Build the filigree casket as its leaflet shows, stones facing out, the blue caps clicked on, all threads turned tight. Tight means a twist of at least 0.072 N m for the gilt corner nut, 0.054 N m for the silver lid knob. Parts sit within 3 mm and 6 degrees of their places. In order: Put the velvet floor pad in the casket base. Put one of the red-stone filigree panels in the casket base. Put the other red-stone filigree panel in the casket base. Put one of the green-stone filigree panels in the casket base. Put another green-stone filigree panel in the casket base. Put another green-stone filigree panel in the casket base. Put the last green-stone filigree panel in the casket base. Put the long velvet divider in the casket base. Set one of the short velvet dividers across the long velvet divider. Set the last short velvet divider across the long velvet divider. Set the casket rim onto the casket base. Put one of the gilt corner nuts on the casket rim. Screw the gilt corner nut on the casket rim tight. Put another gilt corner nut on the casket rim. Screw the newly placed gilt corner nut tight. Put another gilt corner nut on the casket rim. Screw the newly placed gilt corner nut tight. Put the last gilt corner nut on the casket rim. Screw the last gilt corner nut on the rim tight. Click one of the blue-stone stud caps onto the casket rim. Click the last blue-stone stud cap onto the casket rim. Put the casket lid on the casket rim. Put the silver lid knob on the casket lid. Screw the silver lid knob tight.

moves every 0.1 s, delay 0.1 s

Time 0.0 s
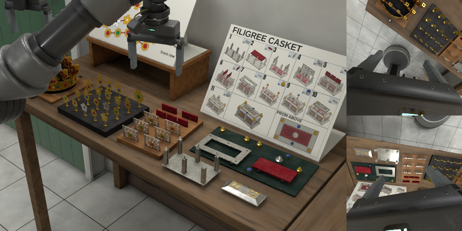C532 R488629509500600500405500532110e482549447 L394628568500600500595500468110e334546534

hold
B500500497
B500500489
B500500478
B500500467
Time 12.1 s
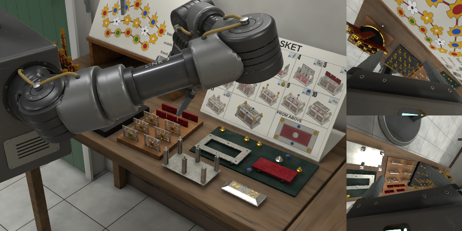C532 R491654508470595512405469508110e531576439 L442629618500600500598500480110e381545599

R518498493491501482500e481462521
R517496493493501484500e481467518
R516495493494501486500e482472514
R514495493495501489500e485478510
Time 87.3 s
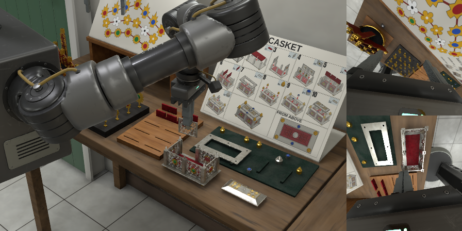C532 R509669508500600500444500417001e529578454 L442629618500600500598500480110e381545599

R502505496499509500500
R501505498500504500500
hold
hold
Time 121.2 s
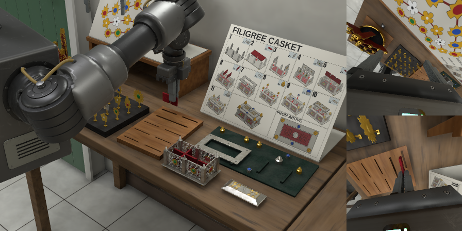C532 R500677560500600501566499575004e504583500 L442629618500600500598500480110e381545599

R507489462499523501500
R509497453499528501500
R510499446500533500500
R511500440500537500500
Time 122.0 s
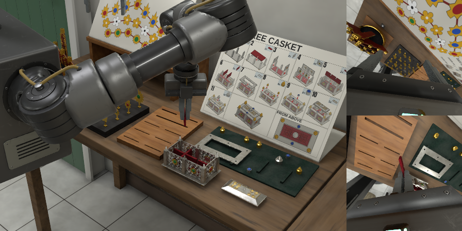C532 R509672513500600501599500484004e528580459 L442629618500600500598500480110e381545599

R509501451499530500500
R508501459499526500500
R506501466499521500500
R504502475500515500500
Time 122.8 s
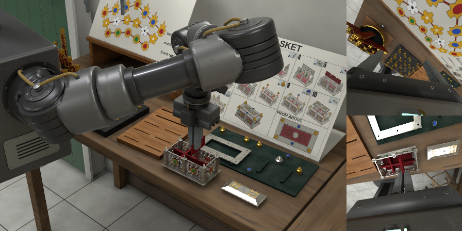C532 R513674490500600500579500438004e533583437 L442629618500600500598500480110e381545599

hold
R500500500
hold
hold
hold
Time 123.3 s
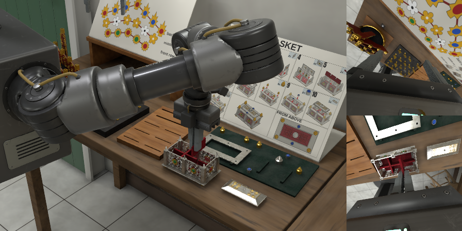C532 R513675490500600500579500438004e533583437 L442629618500600500598500480110e381545599

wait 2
R500501500
R500503500
R499505500
R499505501
R500505501
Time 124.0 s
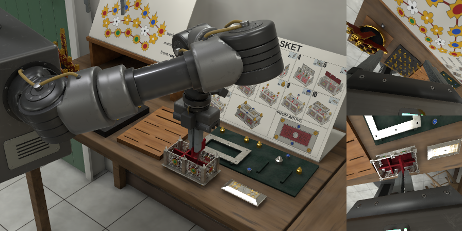C532 R513676490500600500579500438004e534584438 L442629618500600500598500480110e381545599

R500506500
R499506499
R500505499
R500505500
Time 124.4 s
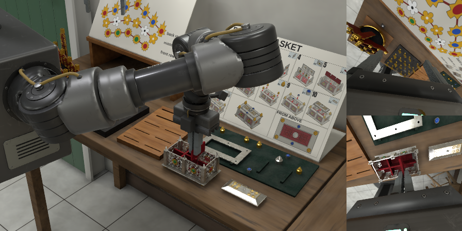C532 R513679490500600500579500438004e534586438 L442629618500600500598500480110e381545599

R500506500
R500506500
R500505500
R500505500
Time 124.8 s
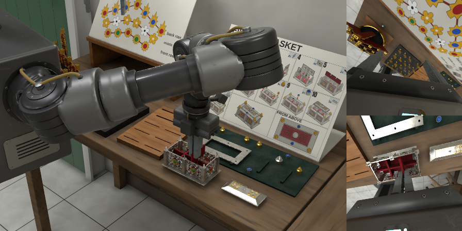C532 R513681490500600500579500438004e534588439 L442629618500600500598500480110e381545599

R500505500
R500505501
R499505501
R499506500e501502501
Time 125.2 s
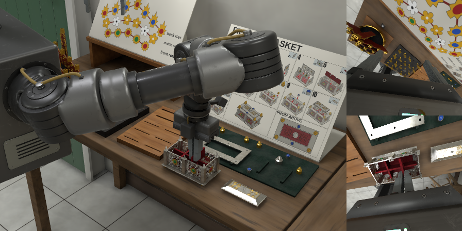C532 R513684490500600500579500438004e535590440 L442629618500600500598500480110e381545599

R500506499e500500501
R500505500
R500505500
R500505500
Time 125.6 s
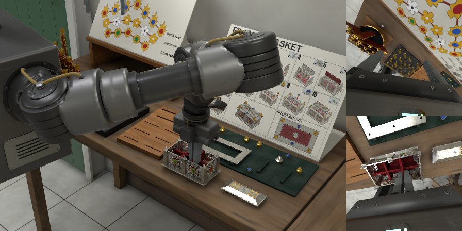C532 R513686490500600500579500438004e535590440 L442629618500600500598500480110e381545599

R500506500
R500505500
R500504500
R500503500500499500511
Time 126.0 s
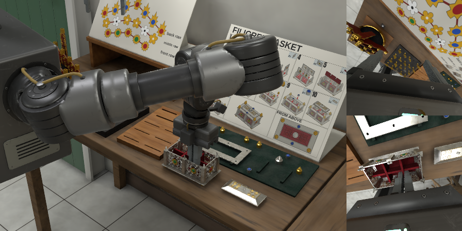C532 R513688490500600500579500438004e535592441 L442629618500600500598500480110e381545599

R500502500
hold
hold
hold
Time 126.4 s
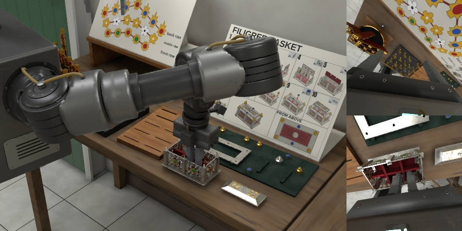C532 R513689490500600500579500439015e535592441 L442629618500600500598500480110e381545599

hold
R500494500
R500488500500500500540
R500479500501501500540
R500473500500501500540
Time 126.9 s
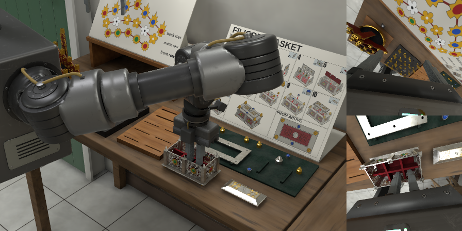C532 R513682490500600501579500438041e535589439 L442629618500600500598500480110e381545599

R502477502500504500540
R504485505500509500540
R507493510500516501528
R511498513500522501500
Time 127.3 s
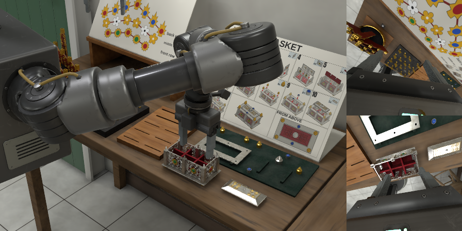C532 R515677492500600501570501428090e534585439 L442629618500600500598500480110e381545599

R515500518500529500500
R517500522499536500500e498500519
R520500526500543500500e498501520
R523500529500547500500e498504522
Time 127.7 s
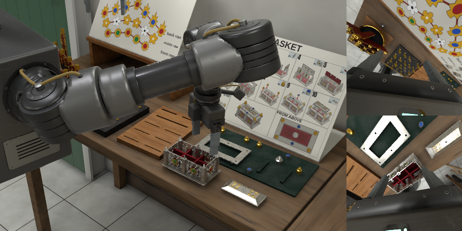C532 R522677502500600500525500403090e533586446 L442629618500600500598500480110e381545599

R522500527500546500500e496499523
R521501525500543499500e494496524
R518504521500537499500
R514511518500530500500
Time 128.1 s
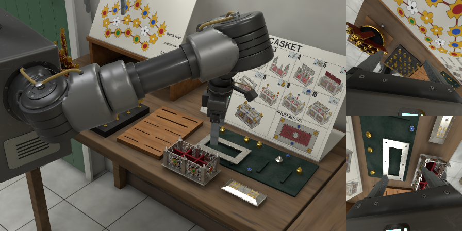C532 R531678512500600500462500407090e531586455 L442629618500600500598500480110e381545599

R510520513500522500500
R507527509501516500500
R504524506501509499500
R502516503500504499500
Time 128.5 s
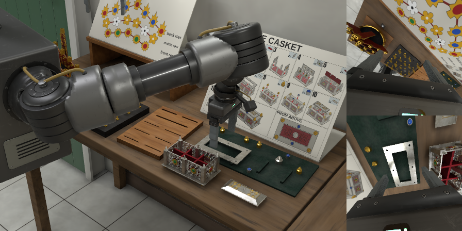C532 R534688517500600500440500420090e532594460 L443629618500600500598500480110e381545599

R500507501
hold
R500500500
hold
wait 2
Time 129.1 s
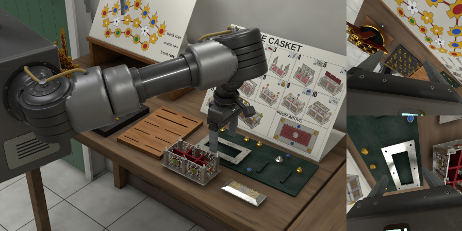C532 R534689517500600500439500421090e532596461 L442629618500600500598500480110e381545599

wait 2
R500501499
R500503500
R500504500
R500504500
R500505500
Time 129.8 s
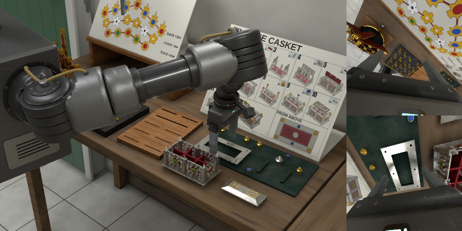C532 R534691517500600500439500421090e532597461 L442629618500600500598500480110e381545599

R500505500
R500505500
R500505500
R500505500
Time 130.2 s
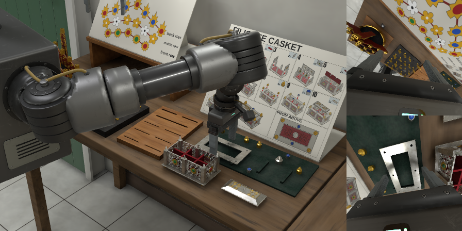C532 R534693517500600500439500421090e532598462 L442629618500600500598500480110e381545599

R500505500
R500505499
R500505499
R500505500
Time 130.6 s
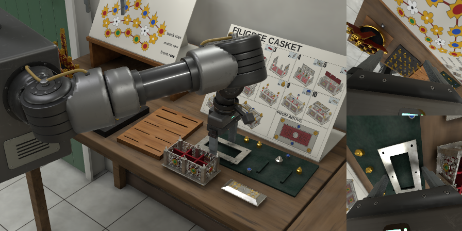C532 R535695517500600500439500421090e532600462 L442629618500600500598500480110e381545599

R500505500
hold
R500502500
R500500500
hold
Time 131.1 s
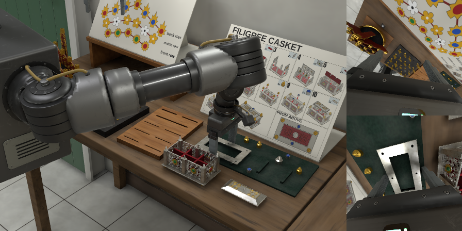C532 R535696517500600500439500421090e532601462 L442629618500600500598500480110e381545599

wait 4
R500500500500500500460
R500500500500499500460
R500500500500499500460
R500500500500500500460
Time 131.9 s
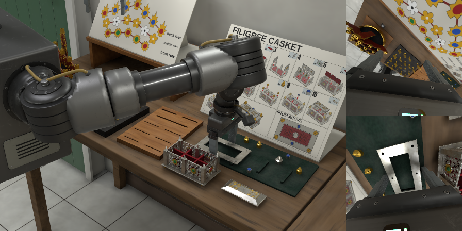C532 R535696517500600500440500420080e532600462 L442629618500600500598500480110e381545599

R500500500500500500490
R500500499500500500490
R499500499500500500490
hold
R500500500
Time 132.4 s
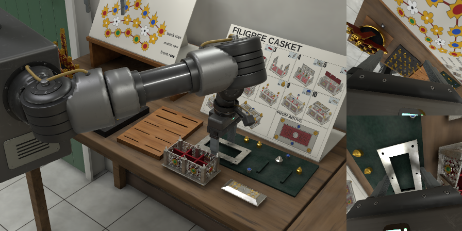C532 R534696517500600500440500420079e532600462 L442629618500600500598500480110e381545599

hold
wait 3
R500495500
R499488500
R497476498
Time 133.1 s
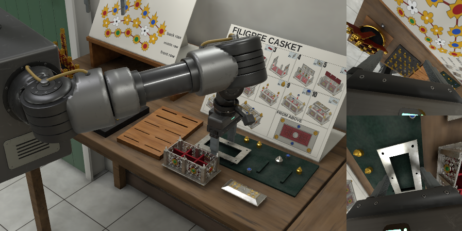C532 R534693517500600500440500420079e532599461 L443629618500600500598500480110e381545599

R493466495
R488461491e499472485
R484461486500501500500e496465485
R479468483e496469483
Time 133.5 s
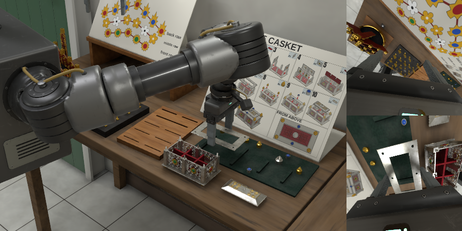C532 R530678513501600501439501420079e532587456 L442629618500600500598500480110e381545599

R475479481e498481484
R476490481e501491484
R480497483e501496489
R484502487
